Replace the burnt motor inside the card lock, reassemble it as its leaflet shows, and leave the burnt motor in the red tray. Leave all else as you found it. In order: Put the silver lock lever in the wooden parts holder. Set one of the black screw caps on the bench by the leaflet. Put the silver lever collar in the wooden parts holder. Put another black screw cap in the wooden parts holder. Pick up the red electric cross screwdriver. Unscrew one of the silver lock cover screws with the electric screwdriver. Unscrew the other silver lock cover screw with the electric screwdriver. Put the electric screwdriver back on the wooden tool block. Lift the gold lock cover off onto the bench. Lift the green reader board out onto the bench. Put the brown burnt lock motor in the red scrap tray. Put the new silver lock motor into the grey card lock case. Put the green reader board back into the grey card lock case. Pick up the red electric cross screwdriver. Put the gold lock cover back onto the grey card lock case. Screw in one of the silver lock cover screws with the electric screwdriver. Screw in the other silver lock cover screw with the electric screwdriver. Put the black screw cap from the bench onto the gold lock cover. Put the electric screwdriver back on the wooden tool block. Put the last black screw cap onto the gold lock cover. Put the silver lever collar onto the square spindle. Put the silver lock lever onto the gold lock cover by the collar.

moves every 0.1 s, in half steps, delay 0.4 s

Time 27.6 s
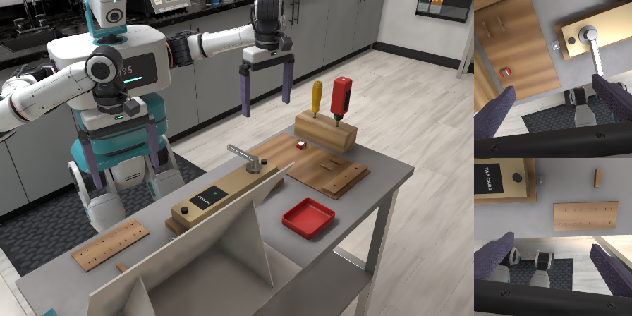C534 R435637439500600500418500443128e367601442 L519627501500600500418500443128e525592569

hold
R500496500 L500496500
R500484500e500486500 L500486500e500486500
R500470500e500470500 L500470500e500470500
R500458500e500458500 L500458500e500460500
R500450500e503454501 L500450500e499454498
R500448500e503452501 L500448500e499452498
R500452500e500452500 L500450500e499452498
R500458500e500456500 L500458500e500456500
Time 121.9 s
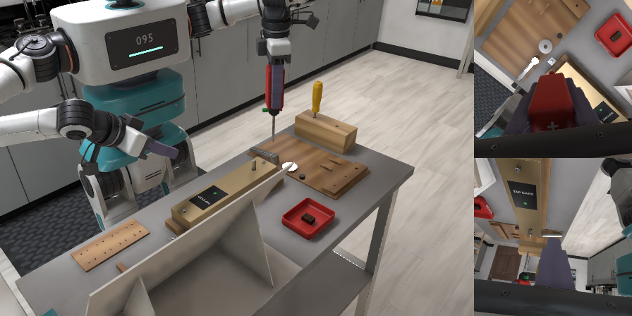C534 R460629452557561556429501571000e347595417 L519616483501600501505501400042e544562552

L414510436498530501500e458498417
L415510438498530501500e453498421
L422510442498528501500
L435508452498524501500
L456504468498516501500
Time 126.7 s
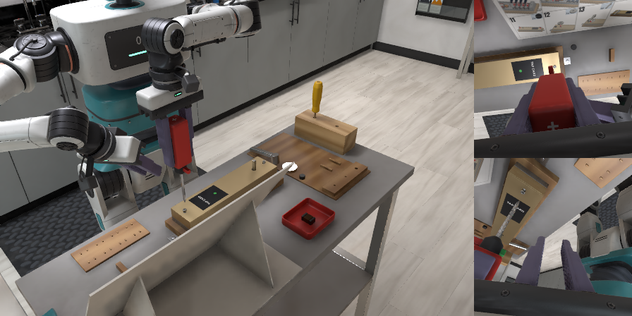C534 R447637441531577556406518528028e353595414 L467623431501600500430501429042e503564497

R472520472477470500500e505490496
R472520472477472500500e499488498
R472518470479472501500
R472520470479472501500
R472520470478470500500
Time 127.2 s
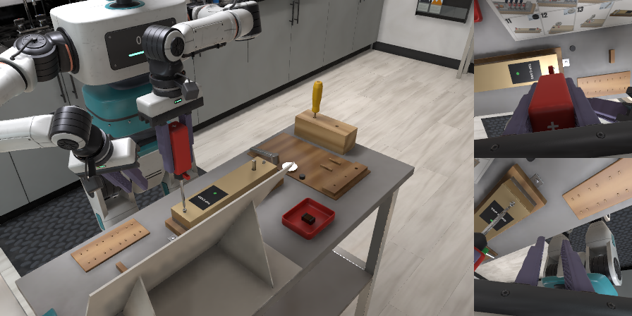C534 R440643433517588545402520497028e355594413 L467625431501600499429500429042e503565497

R471518468478470500500
R473518468478472500500
R475518469477472500500
R473518469477472502500
R473518469479472501500
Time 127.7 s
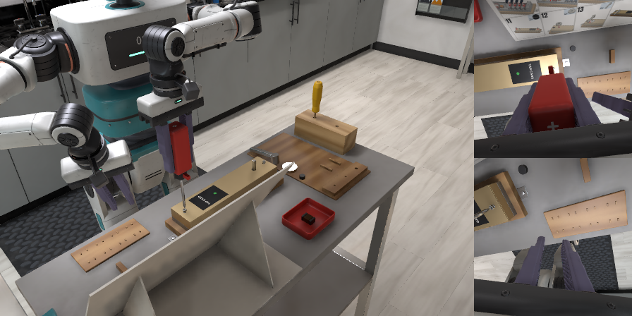C534 R432648425506595530407517466028e353593414 L467625431501600499429500429042e503565497

R473518469478470500500
R476516471478472500500
R480514475483476500500
R487510482487484500500
R491506488492490501500
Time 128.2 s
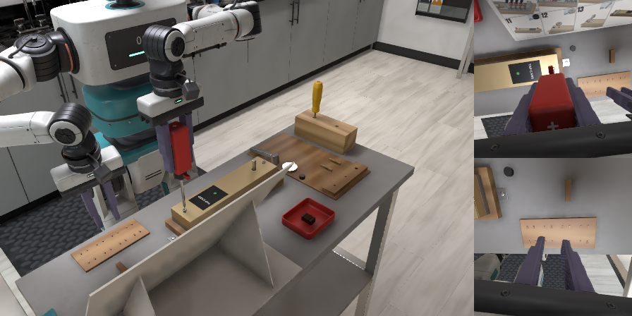C534 R425653416501599510420507440028e350592415 L467625431501600499429500429042e503565497

hold
hold
R500500500
hold
hold
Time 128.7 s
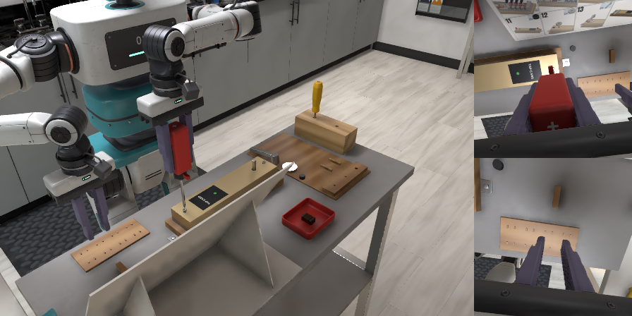C534 R421656412500600500429500429028e347592416 L467625431501600499429500429042e503565497

L500500500
L500504500
L500508500
L500510500
L500512500
L500514500
L500518500
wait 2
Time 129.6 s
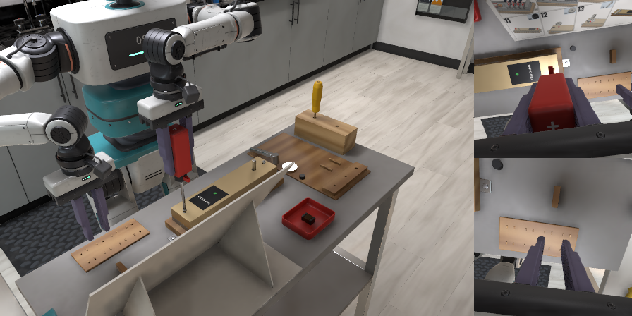C534 R421656412500600500429500429028e347592416 L467627431500600499429500429042e504566497

hold
L502520499
hold
hold
hold
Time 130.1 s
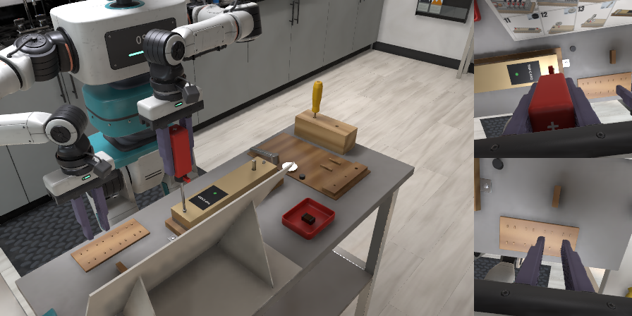C534 R421656412500600500429500429028e347592416 L467627431500600499430500429042e504566497

hold
hold
L500520500
hold
L500520500500502500500
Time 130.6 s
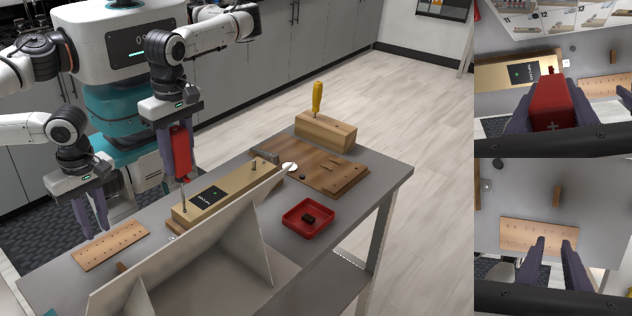C534 R421655412500600500429500429028e347592416 L467627431500600499430500429042e504566497

L502520499
hold
hold
hold
hold
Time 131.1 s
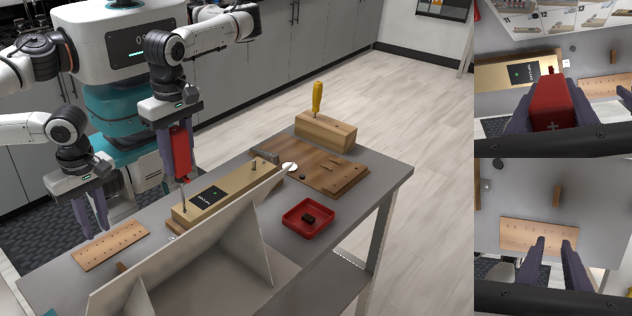C534 R421655412500600500429500429028e347592416 L467627431501600499429499429042e504566497

hold
L500520500
hold
hold
hold
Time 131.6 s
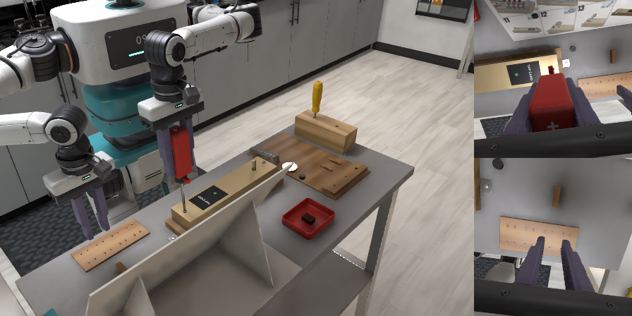C534 R421655412500600500429500429028e347592416 L467628431500600499429499429042e504567497

hold
hold
hold
hold
hold
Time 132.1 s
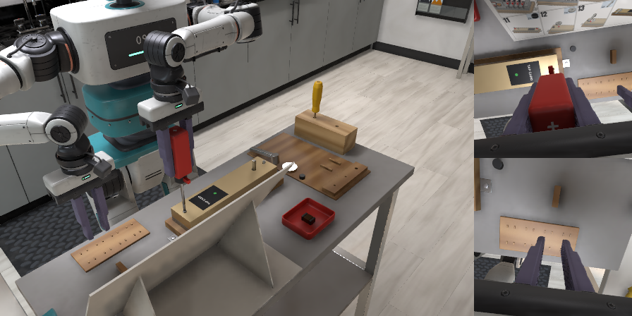C534 R421655412500600500429500429028e347592416 L467628431501600499429499429042e504567497

hold
hold
hold
L499514498501502497500
L499508498502500499500
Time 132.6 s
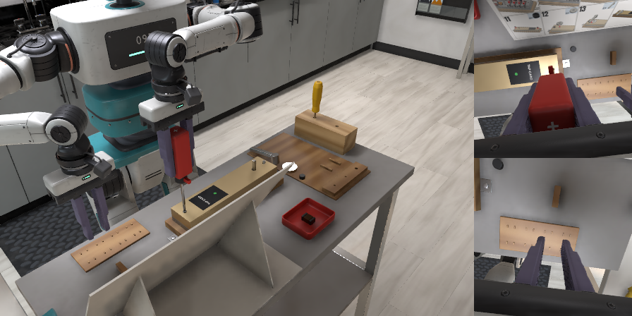C534 R421655412500600500429500429028e347592416 L467628431500600499431499428042e504567497

L499504498500498500500
L500500500500496500500
L500492500
R502500499 L503482501
R511502500 L510468509
R525504503 L521464522
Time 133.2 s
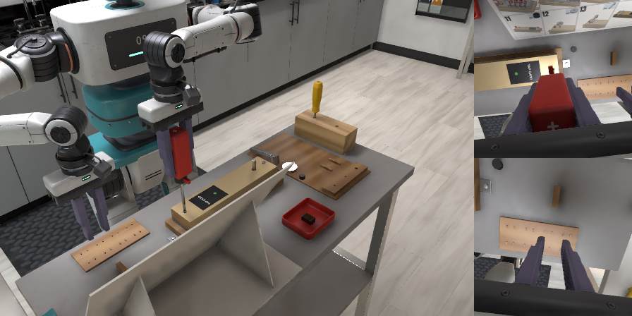C534 R421656412500600500429500429028e347592416 L467628431501600499432500427042e504567497

R550510502 L542474544500502500500
R573516500 L561482560
R589518503 L571486569
R598518504 L572486571502502499500
R599520503 L570486572
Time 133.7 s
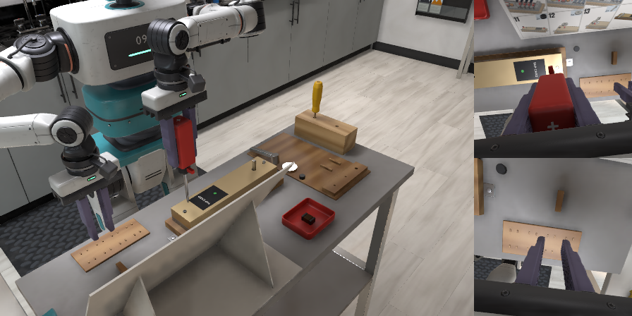C534 R427657412500600500429500429028e353594414 L472622436501600499432500427042e510563501

R599522501 L570486572503502501500e562496575
R586524502 L571486574e557496577
R569528502 L572486573502502499500e552500581
R539530500 L570488572e546504581
R513528500 L569490570502502499500e539506581
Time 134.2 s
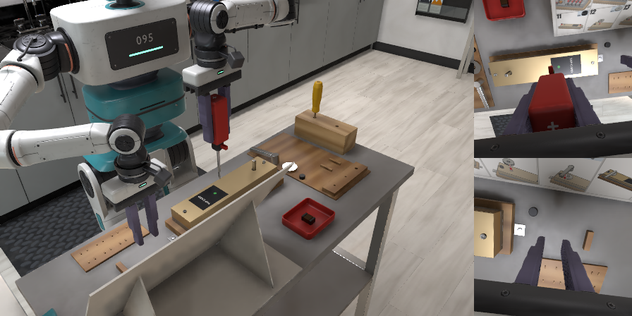C534 R453662412499600501429500429028e379600411 L491618455501600499431499428042e530562519

R502516499 L566502567e533512577
L559516559502502499500e527516571
R500500500499500498500 L542530544
L524534525
L511530511
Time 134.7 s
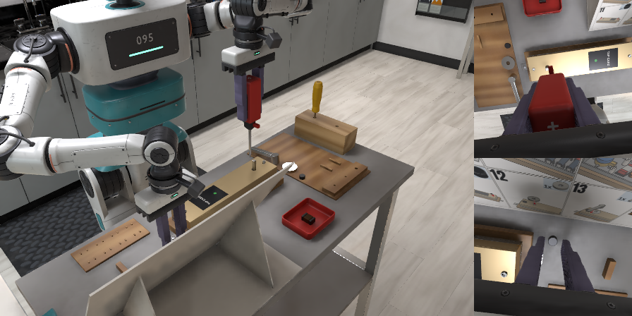C534 R463668413499600500429500429028e388603412 L510616474501600499430500429042e542564542

L503522503
L500512500
hold
hold
R500510500 L500500500
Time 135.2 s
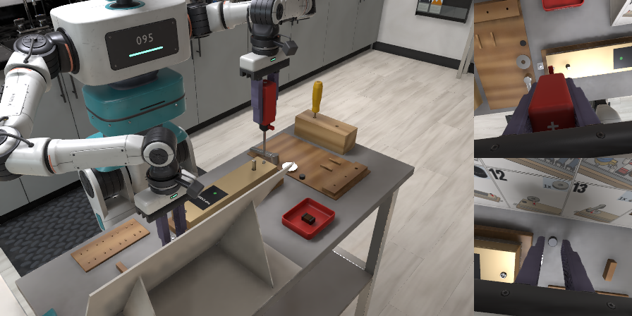C534 R463668412500600500429500429028e387603412 L517624481501600499429500429042e545568550

R500518500 L500504500
R500522500 L500508500
R500518500500500500472 L500510500
R500510500 L498512501
L500516500498500501500
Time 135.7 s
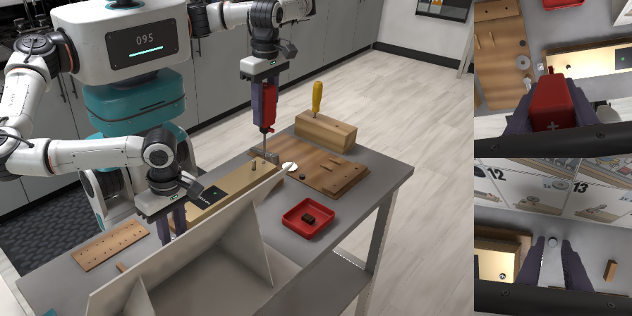C534 R463670412500600500429500429028e387604412 L517626481501600499429500429042e545569550

L500518500
R502502499 L502520499
R502502499
hold
hold
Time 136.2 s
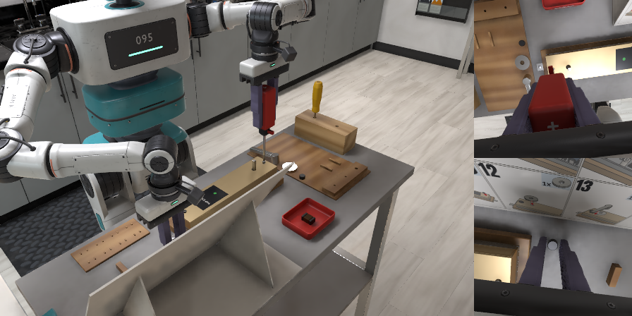C534 R462673413500600500429500429016e387605412 L517627481501600499429500429042e545570550

L499522498
hold
hold
hold
hold
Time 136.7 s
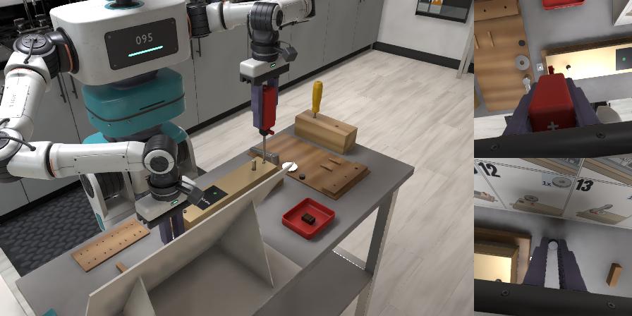C534 R463673413500600500429500429016e388605412 L517627481501600499429500429042e545570550

hold
L502522499
hold
hold
hold
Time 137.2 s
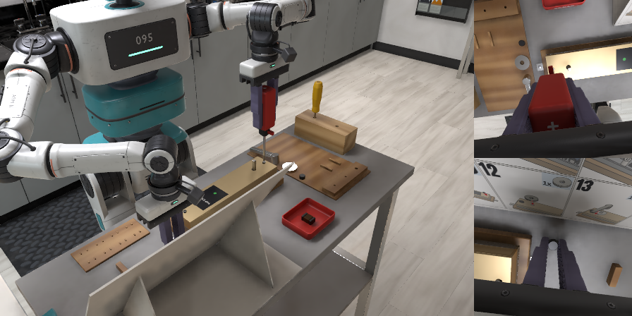C534 R463673413500600500429500429016e388605412 L517627481501600499429500429042e545570550

hold
hold
hold
hold
L500522500
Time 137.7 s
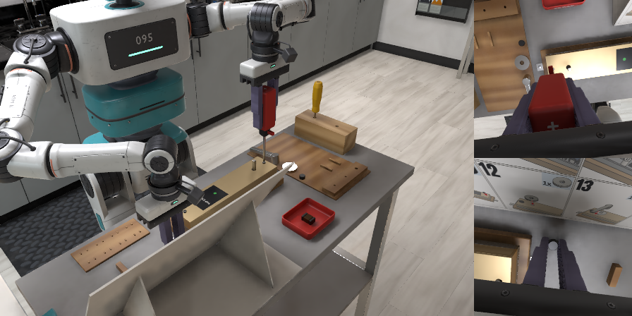C534 R463673413500600500429500429016e388605412 L517627481501600499429500429042e545570550

hold
hold
hold
hold
hold
